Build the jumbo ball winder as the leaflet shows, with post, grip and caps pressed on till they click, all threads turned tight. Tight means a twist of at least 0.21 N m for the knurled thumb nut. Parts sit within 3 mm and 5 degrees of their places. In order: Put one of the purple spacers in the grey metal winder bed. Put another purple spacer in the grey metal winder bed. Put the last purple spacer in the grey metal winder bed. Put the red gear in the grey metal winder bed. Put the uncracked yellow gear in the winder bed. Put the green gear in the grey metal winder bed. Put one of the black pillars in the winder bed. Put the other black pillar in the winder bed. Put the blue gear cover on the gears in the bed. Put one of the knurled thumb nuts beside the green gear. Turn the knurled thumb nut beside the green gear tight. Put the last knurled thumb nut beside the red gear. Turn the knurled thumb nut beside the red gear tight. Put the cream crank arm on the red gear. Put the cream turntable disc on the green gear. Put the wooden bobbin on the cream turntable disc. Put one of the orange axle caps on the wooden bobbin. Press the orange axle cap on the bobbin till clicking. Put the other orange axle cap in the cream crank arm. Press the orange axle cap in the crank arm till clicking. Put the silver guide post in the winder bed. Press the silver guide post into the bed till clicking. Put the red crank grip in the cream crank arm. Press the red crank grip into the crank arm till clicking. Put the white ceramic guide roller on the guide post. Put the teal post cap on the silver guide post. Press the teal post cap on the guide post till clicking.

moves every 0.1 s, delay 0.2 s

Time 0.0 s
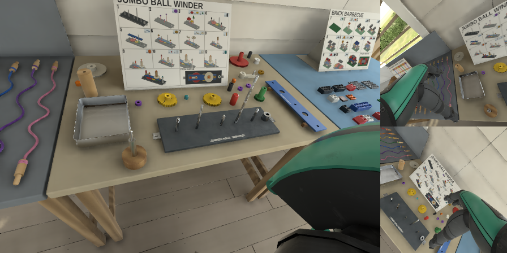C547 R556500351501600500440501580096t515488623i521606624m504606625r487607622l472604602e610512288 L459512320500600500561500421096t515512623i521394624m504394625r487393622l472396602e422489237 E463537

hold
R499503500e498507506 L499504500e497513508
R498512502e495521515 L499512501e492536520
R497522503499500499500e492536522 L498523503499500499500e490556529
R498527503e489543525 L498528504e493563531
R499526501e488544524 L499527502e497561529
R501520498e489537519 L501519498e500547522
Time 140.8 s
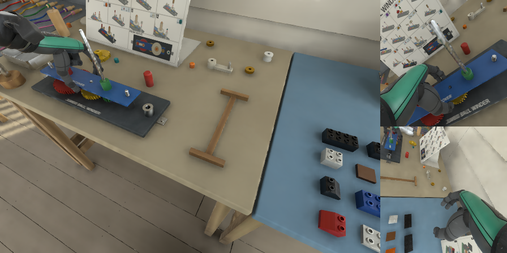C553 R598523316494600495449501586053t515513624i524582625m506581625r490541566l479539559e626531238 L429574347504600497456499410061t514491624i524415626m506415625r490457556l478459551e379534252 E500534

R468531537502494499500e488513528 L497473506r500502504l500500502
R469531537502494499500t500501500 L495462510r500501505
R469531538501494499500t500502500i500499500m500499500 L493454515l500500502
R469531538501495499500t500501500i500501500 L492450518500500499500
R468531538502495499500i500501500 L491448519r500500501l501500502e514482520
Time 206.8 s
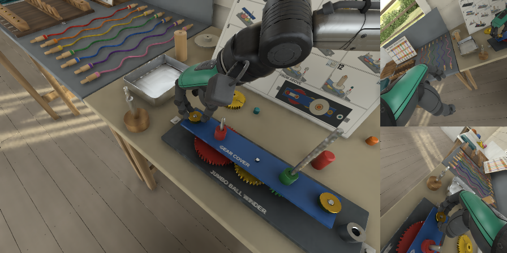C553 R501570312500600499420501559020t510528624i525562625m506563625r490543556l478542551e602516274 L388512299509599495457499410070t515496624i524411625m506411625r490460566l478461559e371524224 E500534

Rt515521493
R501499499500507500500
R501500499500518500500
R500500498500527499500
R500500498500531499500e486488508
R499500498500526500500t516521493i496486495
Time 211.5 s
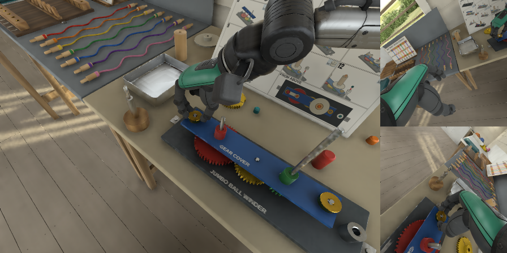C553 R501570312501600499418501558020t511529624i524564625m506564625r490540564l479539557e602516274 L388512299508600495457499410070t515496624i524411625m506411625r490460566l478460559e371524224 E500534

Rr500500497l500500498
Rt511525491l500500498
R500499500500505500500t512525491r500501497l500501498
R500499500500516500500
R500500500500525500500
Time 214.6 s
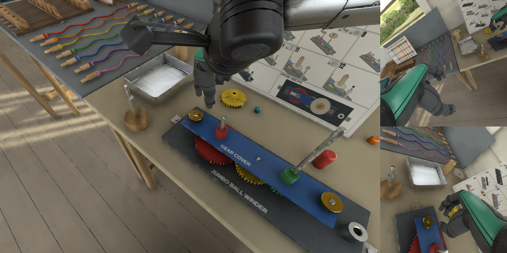C553 R508562318501600500492500600022t508529623i524569625m505563624r490543557l478542551e594508278 L388512299509599495457499410070t515496624i524411625m506411625r490460566l478461559e372524224 E500534

R529501531501493500500t503498501r500499504l500499504
R522505523501495500500l501499504
R516508516500497500500t501500500r500500502l500500502
R508507508
hold
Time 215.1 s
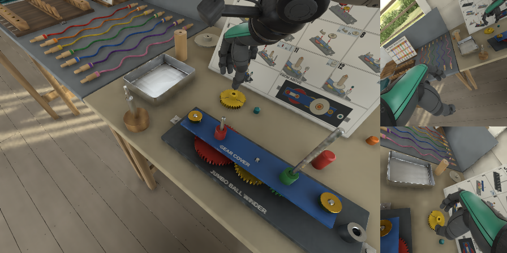C553 R522562335501600500479500598041t514519625i523575625m506574625r490541564l479539558e604513272 L388512299509600495457499410070t515496624i524411625m506411625r490460566l478461559e371524224 E500534

Rr500499501
hold
hold
hold
hold
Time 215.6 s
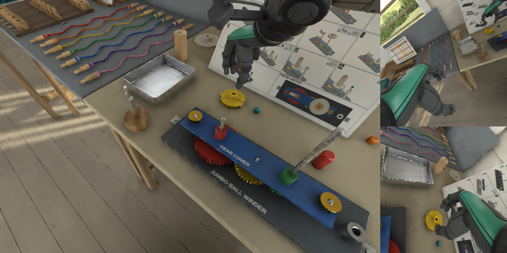C553 R524564337501600499478501597041t514519624i523575625m506574625r490540566l478539559e605514272 L388512299508600495457499410070t515496624i524411625m506411625r490460566l478461559e371524224 E500534

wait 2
B500501497
B501503489
B501506476
B502510463
B502513451
B503516441
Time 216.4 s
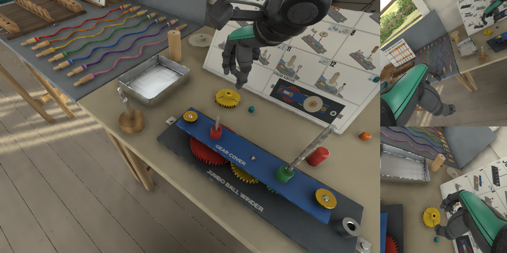C553 R524564337501600499478501597041t514519624i523575625m506574625r490540566l478539559e604514273 L388512299509600495457499410070t515496624i524411625m506411625r490460566l478461559e372524222 E500534

R499500500 B503518432
B504520425
B504521419
B504522417
B504522416
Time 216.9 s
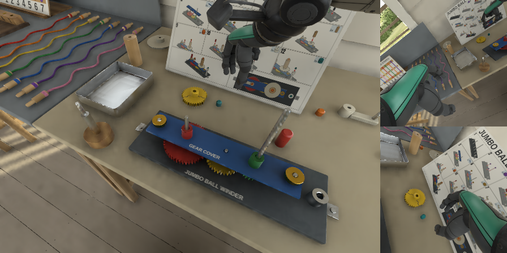C553 R524564337501600500478501597041t514519624i523575625m506574625r490540566l478539559e603514275 L388512299509600495457499410070t515496624i524411625m506411625r490460566l478461559e372524221 E500534

B504521419
B504520423
B504518430
B503516437
B502514448
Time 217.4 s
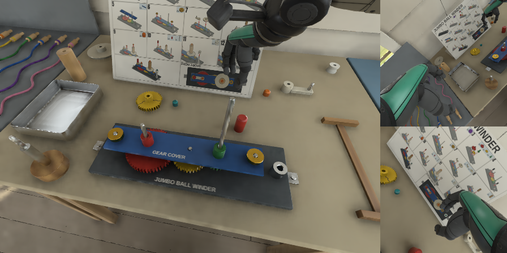C553 R524564337501600499478501597041t514519624i523575625m506574625r490540566l478539559e604514274 L388512299508599495457499410070t515496624i524411625m506411625r490460566l478460559e372524221 E500534

B501511459
B501508472
B501504485
hold
hold
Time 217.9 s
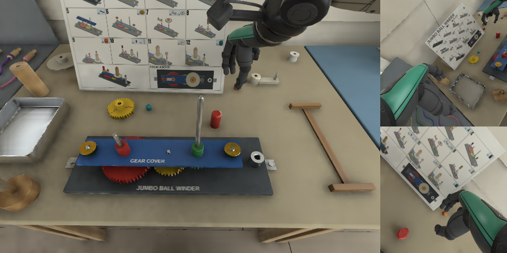C553 R524564337501600500478501597041t514519624i523575625m506574625r490540566l478539559e605514272 L388512299508599495457499410070t515496624i524411625m506411625r490460566l478460559e372524224 E500534

hold
hold
hold
hold
hold
R506497506
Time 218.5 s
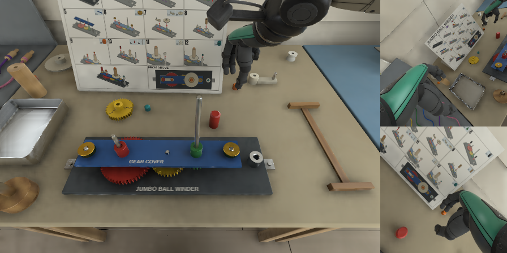C553 R524564337501600499478501597041t514519624i523575625m506574625r490540566l478539559e605514272 L388512299508600495457499410070t515496624i524411625m506411625r490460566l478460559e372524224 E500534

R512496513
R522501523
R530508530
R536513536
R536514537
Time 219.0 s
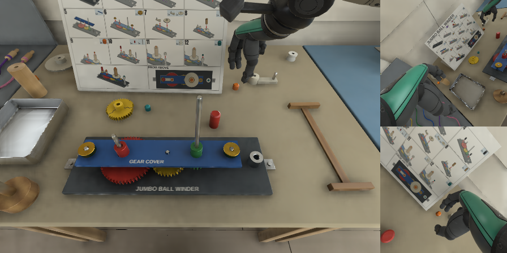C553 R528563342501600499478501597041t515519624i523575625m506574625r490540566l478539559e605515271 L388512299509600495457499410070t515496624i524411625m506411625r490460566l478461559e372524224 E500534

R533515534e501506500
R528515529501499501500
R520514520
R513514512501500500500
R506508506
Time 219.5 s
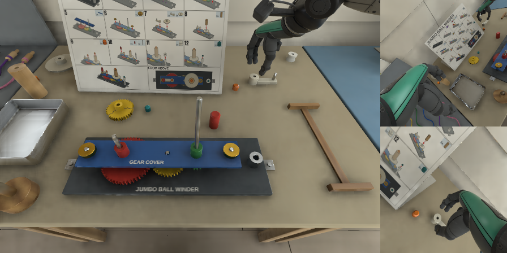C553 R545572360500600499477501597041t514519624i523575625m506575625r490540566l478539559e606519272 L388512299508600495457499410070t515496624i524411625m506411625r490460566l478460559e371524224 E500534

hold
hold
hold
hold
R496507498
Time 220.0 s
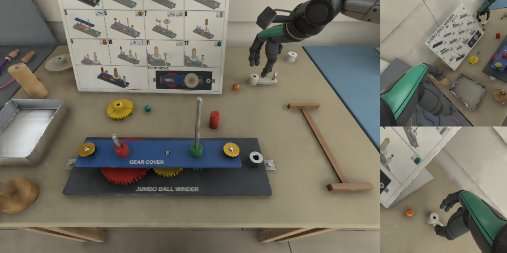C553 R548575363500600499477500597041t514519624i523575625m506575625r490540566l478539559e606521272 L388512299508600495457499410070t515496624i524411625m506411625r490460566l478461559e371524224 E500534

R492513496
R493515496
R497512498
R500510500
R500507500
hold
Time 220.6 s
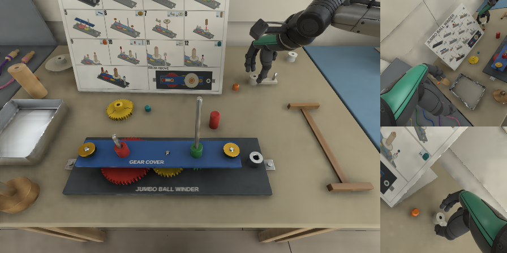C553 R545580362500600500477500597041t514519624i523575625m506575625r490540566l478539559e606523273 L388512299508599495457499410070t515496624i524411625m506411625r490460566l478460559e371524224 E500534

hold
hold
Rt501505500i500495500m500495500
R501500500
Ri500495500
Rt500504500i500495500m500495500
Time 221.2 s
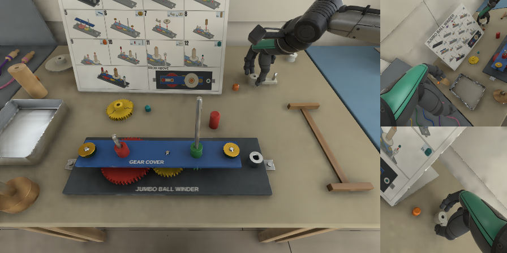C553 R545582362500600500477500597039t515520624i523574625m506574625r490540566l478539559e606524273 L388512299508600495457499410070t515496624i524411625m506411625r490460566l478460559e371524224 E500534

Ri500495500
Rt500504500i500495500m500495500
Rt500504500i500495500m500495500
Rt500504500i500495500m500495500
Rt500501500i500499500m501500500
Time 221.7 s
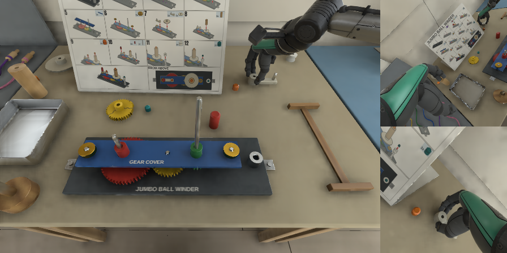C553 R545582362500600500477500597025t515526624i523565626m506566625r490540566l478539559e606524273 L388512299508600495457499410070t515496624i524411625m506411625r490460566l478460559e371524224 E500534

Rt500507499i500497499m500498499r500500499
Rt501513497i499495498m500496498r500500497l501500497
Rt501517495i499492497m499493497
Rt502515495r500500497
Rt502516495i499490497m500491497r500500497l501500498
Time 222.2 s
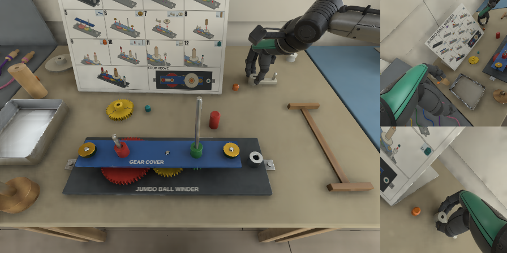C553 R545582362500600500477500597021t515528625i524563626m506564625r490540565l479539559e606524273 L388512299508600495457499410070t515496624i524411625m506411625r490460566l478460559e371524224 E500534

Rl501500498
Rm500492497r500500497l500500498
Rr500500497l500500498
hold
R500498500r500501498l500501498
R500497500
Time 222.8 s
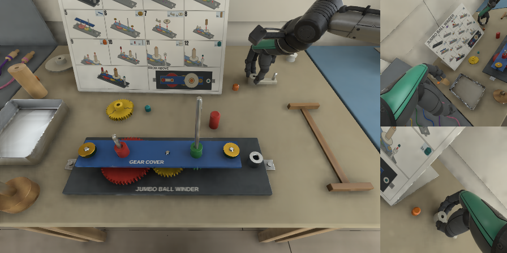C553 R545582362500600500477500597019t515529624i525563625m506563625r490540559l479539554e606524273 L388512299508600495457499410070t515496624i524411625m506411625r490460566l478460559e371524224 E500534

R499494500
R499491499r499501499l500501499
R497481497500498500500
R493473493500496500500
R481471483500493500500r500501499l500501499e501487497
